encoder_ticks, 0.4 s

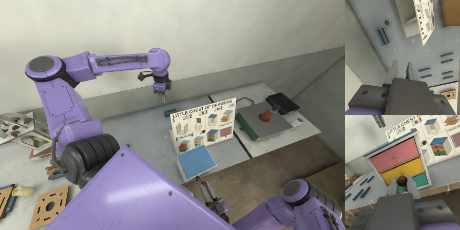R joints 68 11 7 112 153 -129 -163, 238 -68 85, 56 83 0, 81 -54 -23, 24. L joints 138 71 46 117 -44 -103 4, 439 320 326, 1 0 -100, -93 -37 -1, 24. Torso joints 826. Base. Camera 111 41 772, 48 32 -81, 55 -83 0
2822,2174,2127,3323,3794,582,198,24,3616,2853,2573,3381,1542,876,2091,24,826,0,0,2048

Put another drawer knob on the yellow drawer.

2824,2170,2129,3323,3798,587,192,19,3616,2854,2573,3381,1542,876,2091,24,826,0,0,2048
